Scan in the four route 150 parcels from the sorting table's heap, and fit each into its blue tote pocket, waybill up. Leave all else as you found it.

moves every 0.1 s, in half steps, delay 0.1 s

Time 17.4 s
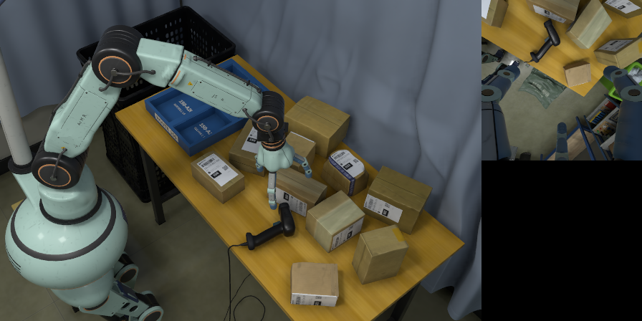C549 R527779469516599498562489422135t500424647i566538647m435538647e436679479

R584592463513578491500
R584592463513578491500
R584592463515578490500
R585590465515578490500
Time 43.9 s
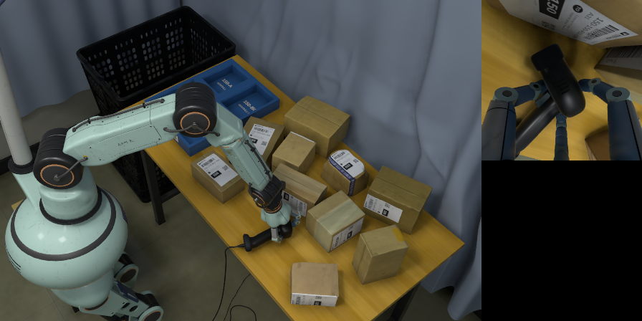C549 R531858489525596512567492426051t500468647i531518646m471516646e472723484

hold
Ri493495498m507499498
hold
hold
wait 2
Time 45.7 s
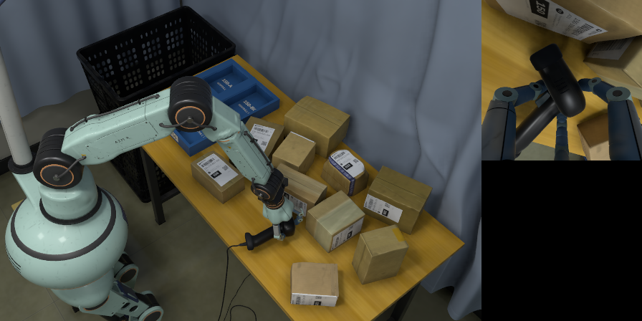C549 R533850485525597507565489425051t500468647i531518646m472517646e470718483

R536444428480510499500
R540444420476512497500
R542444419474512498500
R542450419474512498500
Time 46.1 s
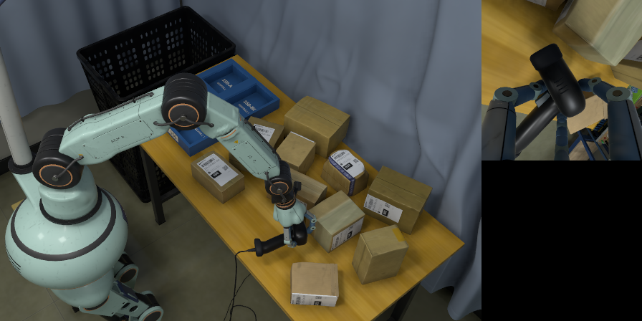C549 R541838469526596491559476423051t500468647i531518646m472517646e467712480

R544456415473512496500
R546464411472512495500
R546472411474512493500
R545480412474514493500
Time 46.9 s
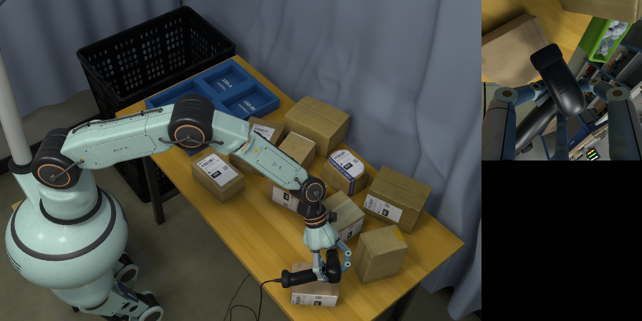C549 R559825431528583452543445429051t500468647i531518646m472516646e471721472

R514494471491504497500
R507498486m506500499
hold
hold
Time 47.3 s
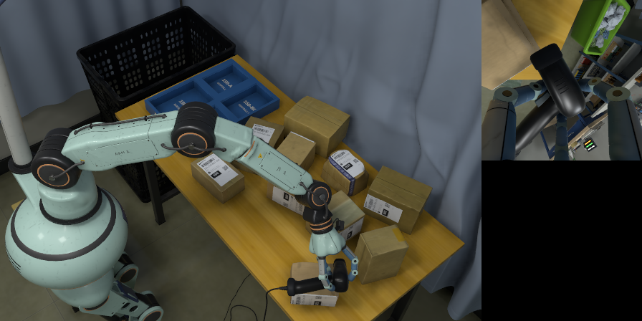C549 R562824425528580447541440431051t500468647i531518646m472516646e473725470

hold
hold
hold
hold
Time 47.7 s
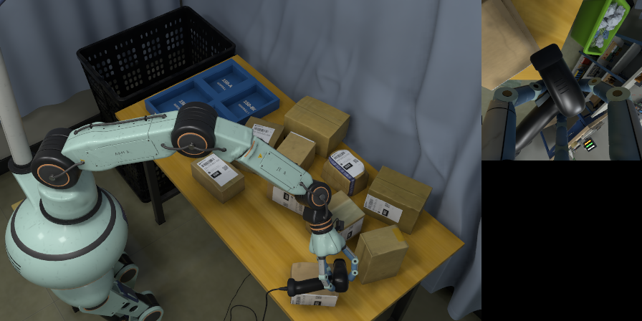C549 R562824425528580447541440431051t500468647i531518646m471516646e473725470

hold
hold
hold
R501502504
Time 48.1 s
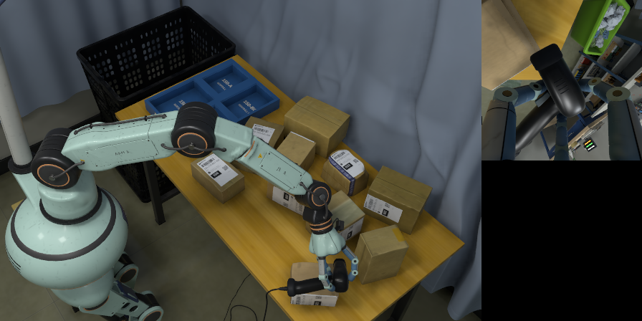C549 R562824425528580447541440431051t500468647i531518646m471516646e473725470

R500504507t500513495i481490494m518494494
Rt500525489i468482485m531486485
Rt500533482i459477474m540480474
Ri458477473m540481474
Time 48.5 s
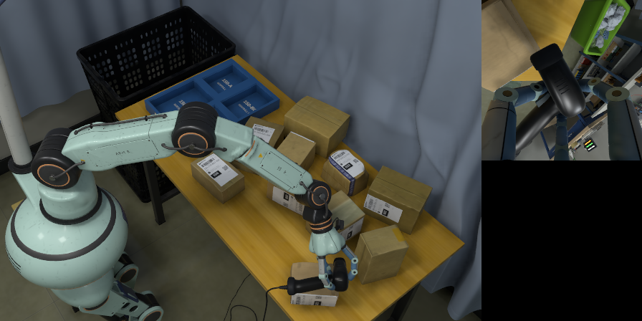C549 R562825426528580447541440431047t500471646i530517646m473515646e473726470

Rt500529484i458476473m539482475
Rt500528485
Rt500527486
Ri458476474m539483475
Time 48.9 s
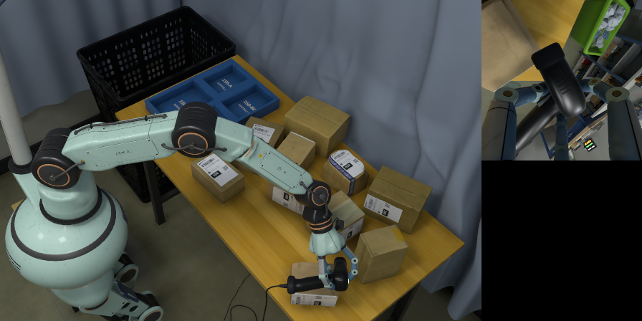C549 R562825426528580447541440431045t500473644i530518646m474515646e473726470

R496498508t500522490i465480482m533487482
R488498518499498498500t500516494i472485488m527491488
R476498536499494496500t500511496i478488492m521495492
R463496556500490493500t500508498i481490494m517497495
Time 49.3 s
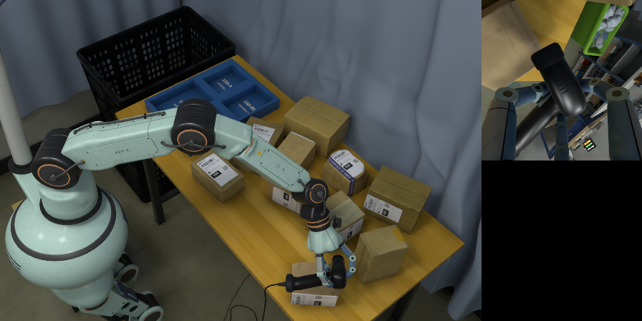C549 R560825428530579447541439432046t500472645i531518646m474515646e473724471

R451496574499486491500t500506498i484492495m513498496
R442496589499484491500t501505499i485494496m511499497
R442496589499486491500t501504499i487495497m509499498
R449498578499488491500t501504499i488496497m508499498
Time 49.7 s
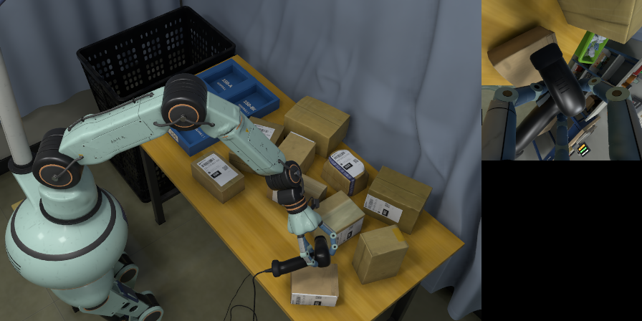C549 R550824446541577450543436437049t500470646i531518646m473516646e467712479

R460500558500490493500t500504499i489496498m508499498
R474498537499494496500i490496498m508499498
R487498521t500504499m508499498
R496500508t500503499i491496498m507499498
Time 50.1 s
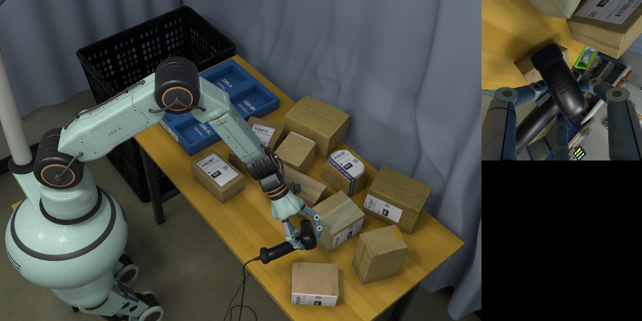C549 R543823457548574452544433440050t500469646i531518647m472517647e463706486

hold
hold
Rm507499498
hold
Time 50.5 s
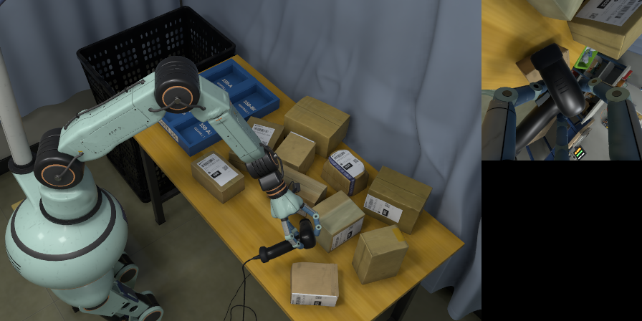C549 R542823458547574452544433440051t500468647i531518647m472517647e463706487

Ri492496498
hold
hold
hold
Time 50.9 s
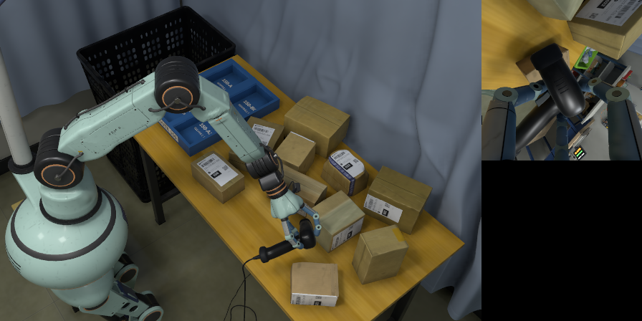C549 R543823458547574452544433440051t500468647i531518647m472516647e463706487

R499500503t500512496i481490493m518494494
R499502506t500524490i468482484m531486485
R499502506t500532483i458476473m541480474
hold
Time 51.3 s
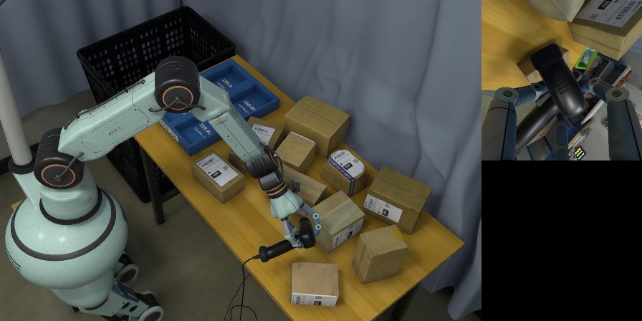C549 R542824458547574452544433440047t500471646i530518646m473515646e463706487

R500500500i458477473m539482474
Rt500528486
hold
hold
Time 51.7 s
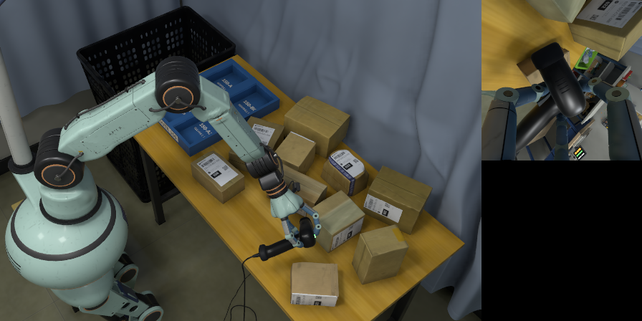C549 R542824458547574452544433440045t500473645i530518646m474515646e463706487

hold
hold
hold
hold
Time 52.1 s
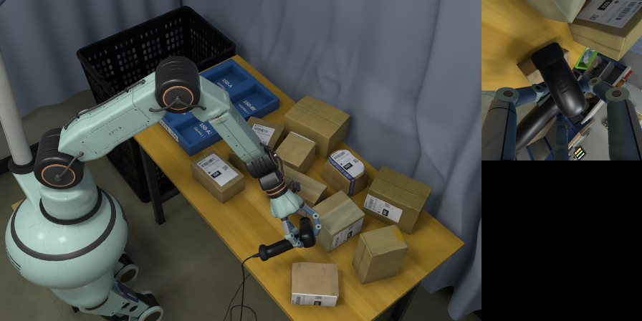C549 R542824458547574452544433440045t500473645i530518646m474515646e463706487

Rt501527487m539483475
hold
hold
hold
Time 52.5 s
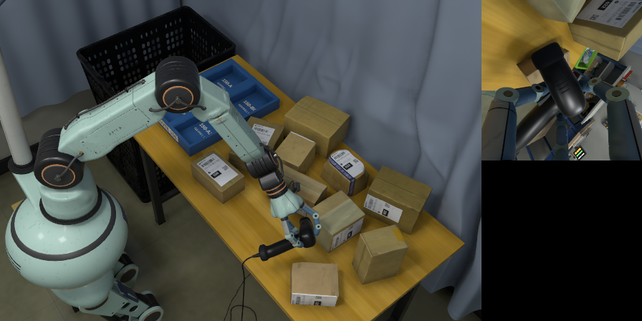C549 R542824458547574452544433440045t500473645i530518646m474515646e463706487

R491496508500496500500
R481494518500494500500t501521491i464481480m534488481
R465490531497490499500t501515494i470485486m528492487
R452484544496486501500t501509497i477489491m521497492
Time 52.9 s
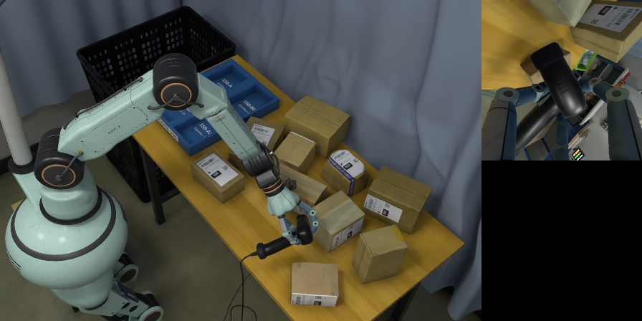C549 R540823461549574454546433442046t500472645i531518646m474515646e462705488

R438480558493482500500t501506498i480491493m517498494
R426478566493480500500t501504499i483493495m513499496
R424478570493480500500t501504499i485494496m511498497
R426478569493480500500t501504499i486495496m510498497
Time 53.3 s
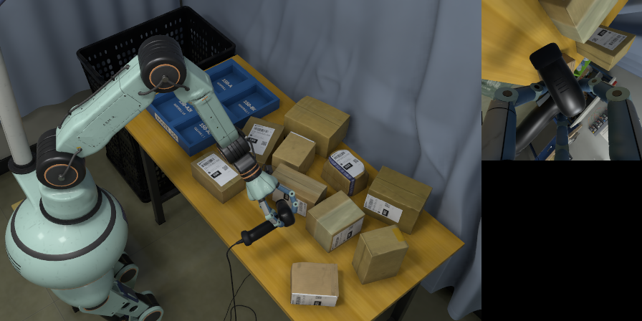C549 R526819475556571458553430452049t500470646i531518646m473516646e454697495

R424478570490480499500t501504499i488496497m509498497
R423478571490480499500t500503499m508499498
R424478570490480499500i490496498
R424478570490480499500m508499498
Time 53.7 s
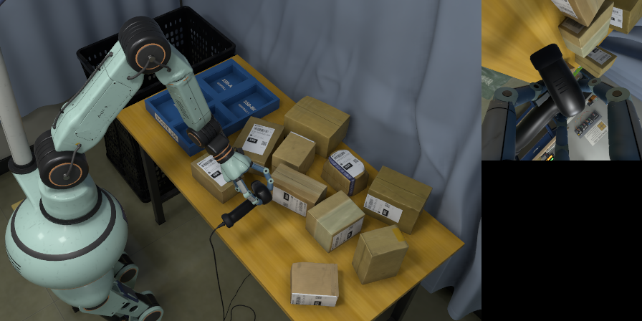C549 R510814490563568462559427466050t500468646i530518646m472516646e444690503

R424478570489482498500
R426480569489482498500i491496498m507499498
R433482562490484499500t500503499
R447484550492486498500
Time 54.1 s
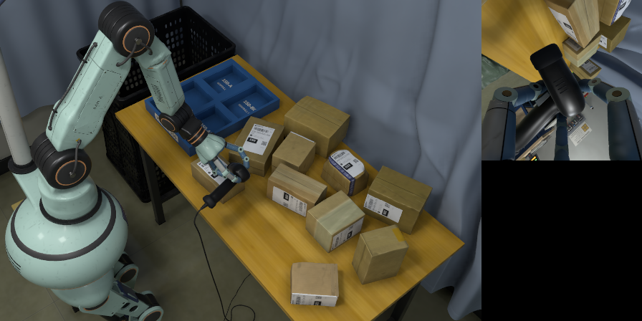C549 R494809506569564466561423480050t500468646i530518646m472516646e433686512

R461490536494490499500
R477494523497494499500m507500498
R489496509i492496498
hold
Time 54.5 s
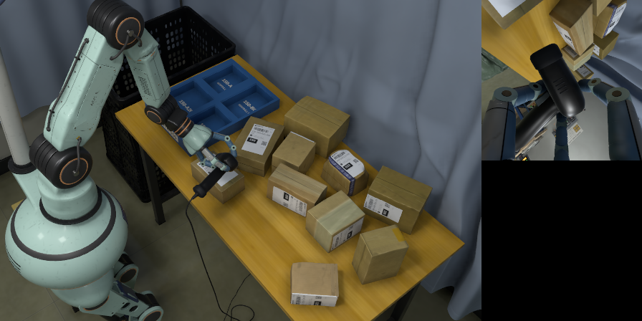C549 R487807513572562469561422487050t500468646i530518646m472516646e427684516

R500500500498500501500
hold
hold
hold
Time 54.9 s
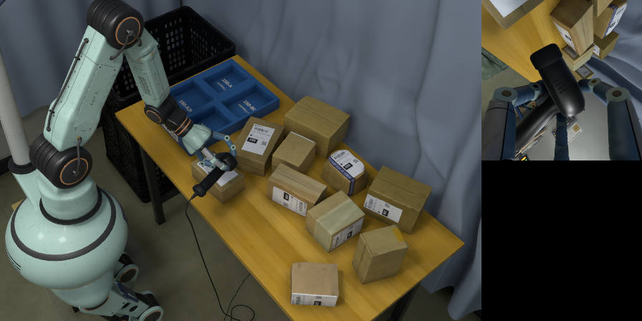C549 R487807513572562468562422488050t500468646i530518646m472516646e427684517

hold
hold
hold
hold
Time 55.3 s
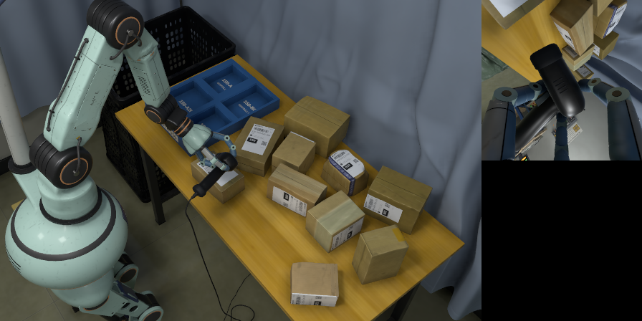C549 R487807513572562468562422487050t500468646i530518646m472516646e427684517

R499502503
R498504504t500513496i481489493m518495494
R498502504t500524490i468482484m531487485
Rt500533483i459476473m541481474
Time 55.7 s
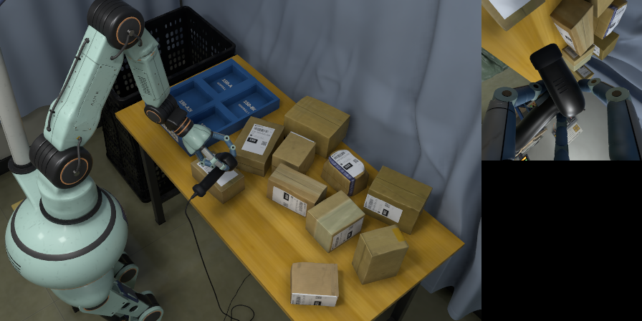C549 R487807513572562468562422487049t500469646i530518646m472516646e427684517

hold
Rt500529485i458476473
Rm539483475
Ri457476472
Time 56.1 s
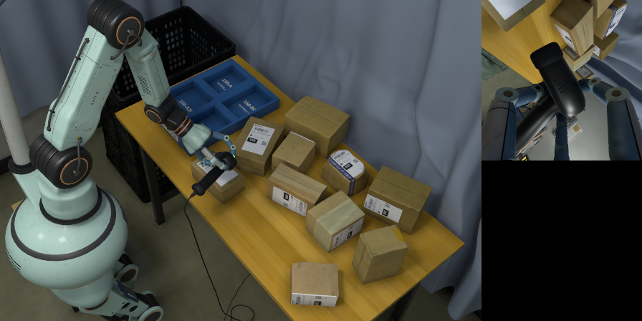C549 R487807514572562468562422487045t500472645i530517646m474514646e427684517

hold
Ri458477473
R500500500t501526487i460478476m537485477
R507500507t501520491i467482483m531489484
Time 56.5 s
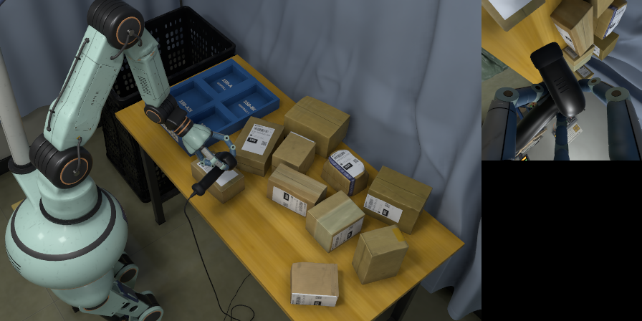C549 R487807514572562468562422487045t500472645i530517646m474515646e427684517

R520498515501502497500t501514495i474486489m524493490
R540494531502504496500t501509498i479490493m518497494
R556490544502506496500t501506498i483491494m515499495
R569488557501506494500t501505498i485493495m512500496
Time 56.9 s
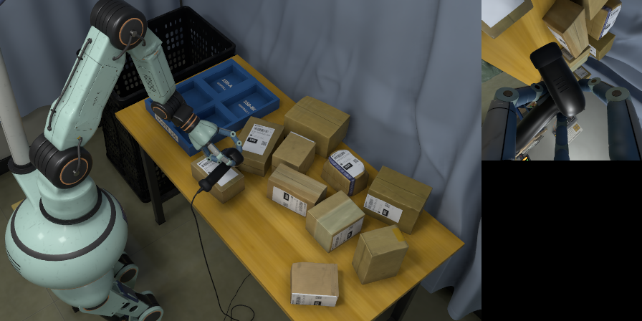C549 R493807518572561467560421485047t500470646i531517646m474515646e428686518

R581488566502508492500t501504498i486494496m510500497
R587488569503508493500t501504499i488495497m509499498
R587486569503508493500m508499498
R578486563503506493500t500504499i489496497m507499498
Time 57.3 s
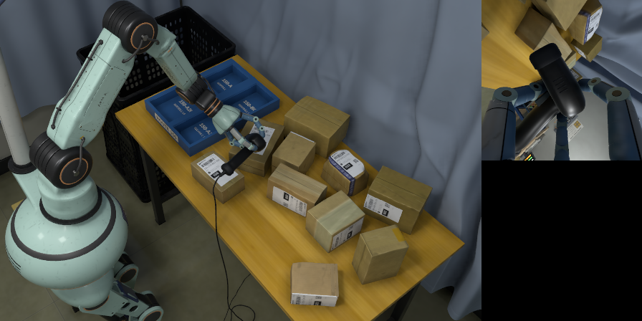C549 R511804532573558464555419480050t500468646i531518646m473516646e433692523

R567490554503504493500i490496497
R550492539501504494500t500504499
R531494525i491495498
R513496513501500497500i492495498m507500499
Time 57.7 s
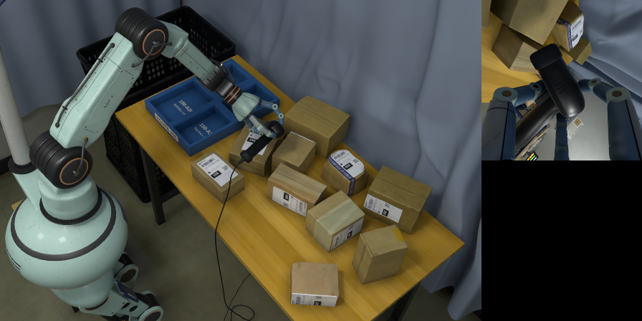C549 R524802542574555461551417477050t500468646i530518646m472516646e438700528

hold
Rt500504499i492496498
hold
hold
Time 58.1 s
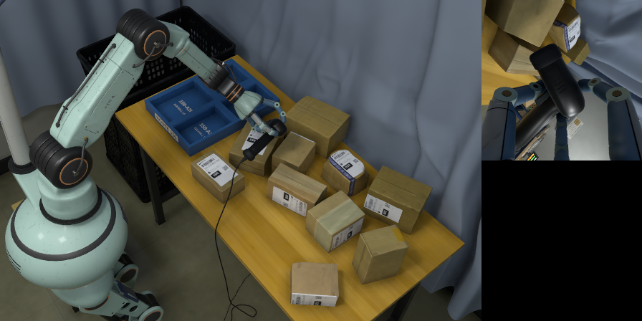C549 R525802543574555461550416477050t500468647i530518646m472516647e439701528

hold
hold
hold
R500500500
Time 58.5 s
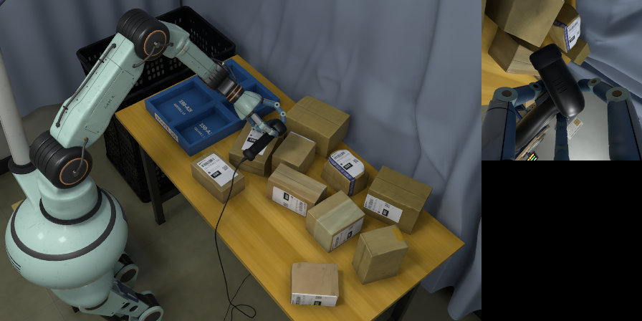C549 R525802543574555462550416477050t500468647i530518646m472516647e439701528

Rt500505498i488493496m509499497
R499502503t500516494i478487491m522493491
R498504504t500528488i465480481m535485481
Rt500533483i459477473m540481474
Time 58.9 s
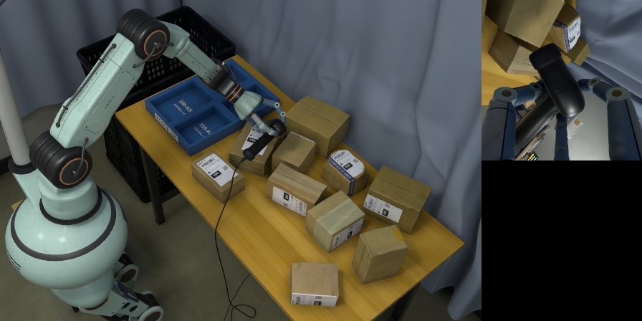C549 R525802544574555461550416477048t500469646i530517646m473515646e439701528

Rt500531484
R500500500i458476473
Rm539483476
Rt500527487i460478476m538484477
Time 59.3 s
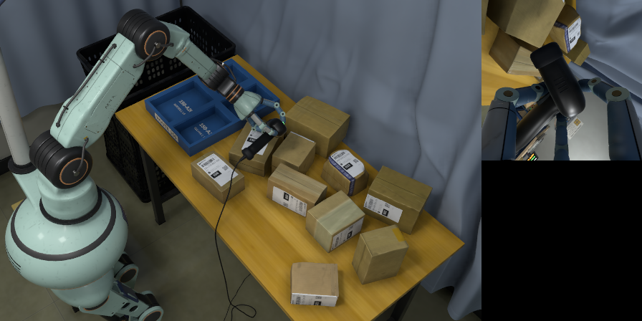C549 R525803544574555461550416477045t500472645i530517646m474515645e439702529

R501502494503500505500t501521491i466481483m532488484
R502504489506500508500t501515495i473485489m525492490
R505510475509502518500t501509497i479489493m519496494
R506516462513504527500t501507498i483491495m514498496
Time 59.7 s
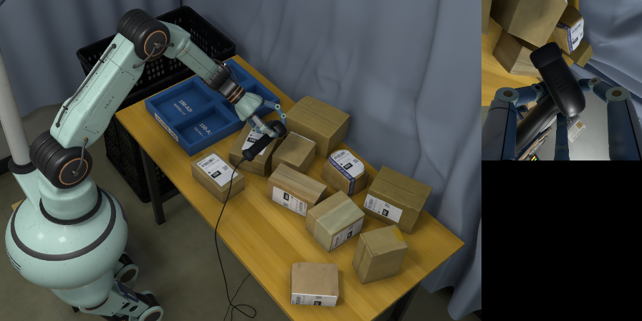C549 R526804542572559463553419475047t500471646i531517646m474515646e439701527

R508520451519504535500t501505498i485493495m512499497
R510526443522504540500t501504498i486494496m510499497
R509526438525504544500t501504499i487495497m508499498
R511528437525506544500t500504499i488496497m507499498
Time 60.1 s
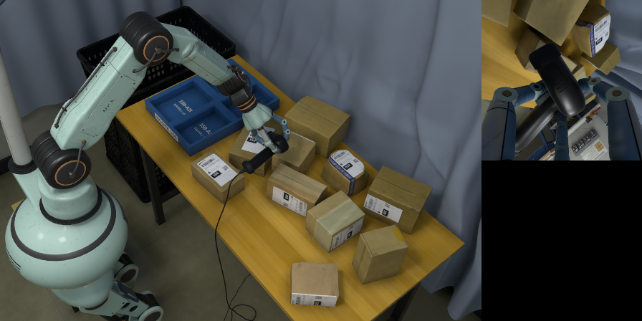C549 R526810531551581472571441462049t500469646i531517646m473516646e443696518

R514526438525506541500i489496497
R511530435524506537500i490496497m507499498
R510534428526510528500t500504499
R510540421527514518500i491495498m507499498
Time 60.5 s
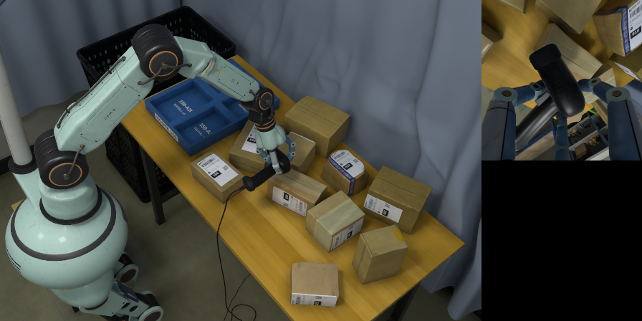C549 R528816517526596487581471449050t500468646i530518646m472517646e451697506

R510544414527518508500
R509548410529522500500
R508552415526522495500i491496498m506499498
R509556427521518496500
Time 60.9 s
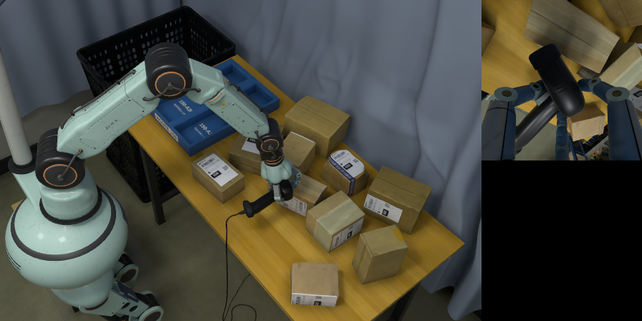C549 R530827499521598504573487433050t500468646i531518646m472517646e458700492

R505562451515512497500
R503568472509508499500t500503499
R501572487504504499500
R501572497
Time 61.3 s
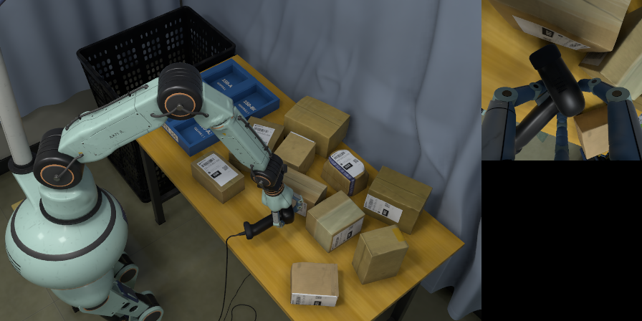C549 R531841489524596512567492426051t500468646i530518646m472517646e465708484

R500568500
R498560501
R498544501
R498530501
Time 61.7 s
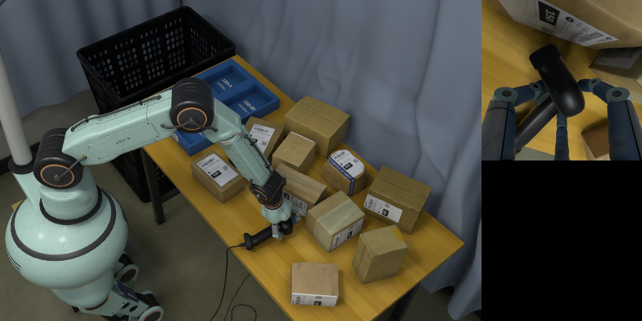C549 R531855489524596512567492426051t500468646i530518646m472517646e470719484

R500518500
R500510500
R498506501
R498504501i493495498m505499499
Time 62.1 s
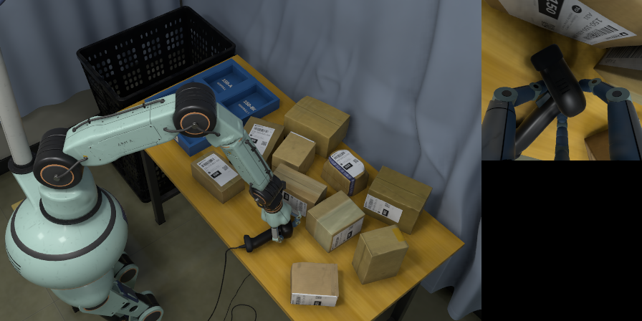C549 R531858489524596512567492426050t500469646i531519647m472517646e472723484

Rt500501500i497498499m502499500
Rt500499500i501500500m499500500
Rt500497500i502501500m497501500
Rt500495500i504502500m496502500
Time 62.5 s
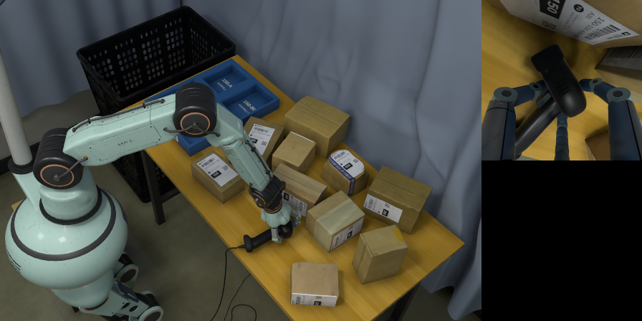C549 R531859489524596512567492426053t500468646i532520647m471517646e472723484

Rt500484500i512506500m487507500
Rm489506500
Ri506503499
hold
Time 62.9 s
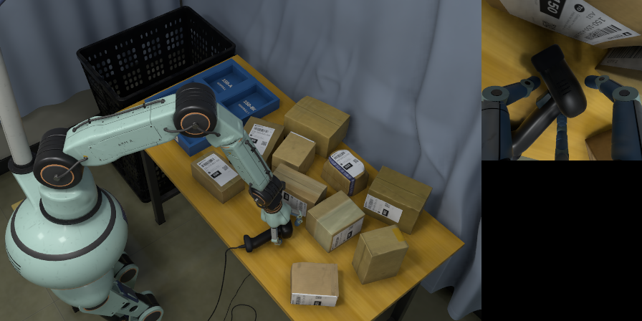C549 R531859489524596512567492426077t500454646i542525647m461523646e472723484

Ri499499500
hold
hold
hold
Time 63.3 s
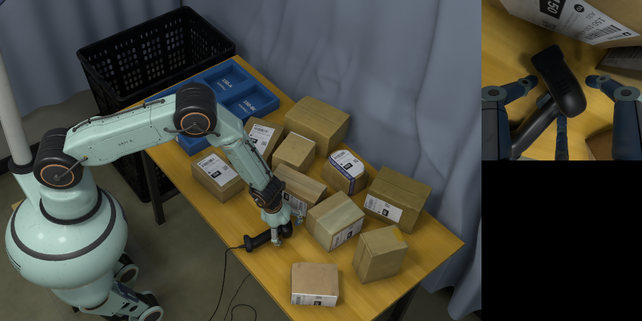C549 R531859489524596512567492426080t500452646i542524647m459524646e472723484

R500486500t500500501
R500470500
R497452502499492498500
R492442506494484499500t500494500i505503500m494503500
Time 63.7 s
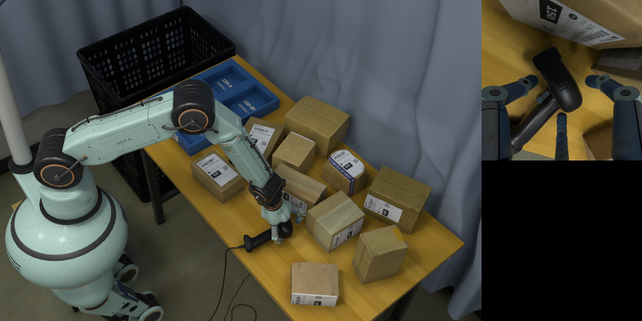C549 R531854489524596512568492427080t500452647i541524647m459524646e471721484

R485442513490468499500t500482500i516509500m484509501
R477448523488450501500t500472500i525514500m475514501
R468464528486436500500t500478500i522512500m479512500
R465478531483426499500t500487499i513507499
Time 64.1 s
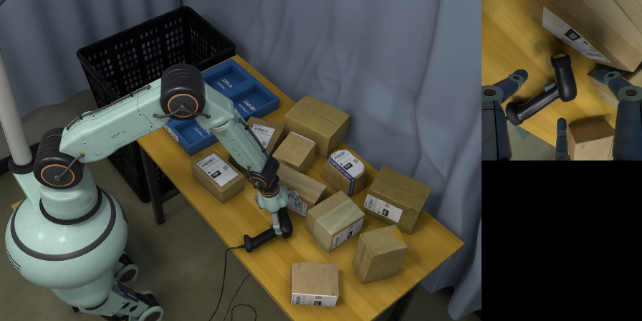C549 R527842493522597512586487451122t500430648i559535648m440534648e466710486

R465486533483420499500t500494499m495503499
R464486536484418498500
R463486534486420500500t500499500
R463486534486420500500
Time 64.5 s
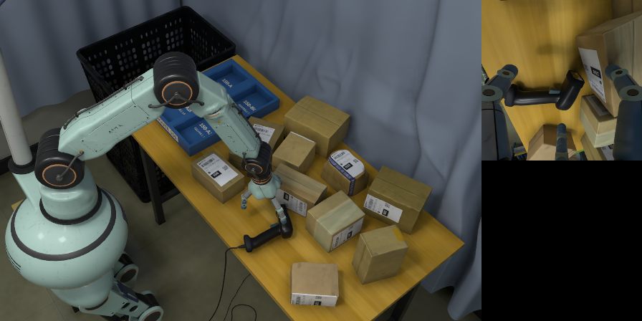C549 R519839501516598511598483510141t500421646i568539647m432539647e462705490

R463486534488418501500
R463486534490418499500
R463484534491420501500
R461484536491418501500
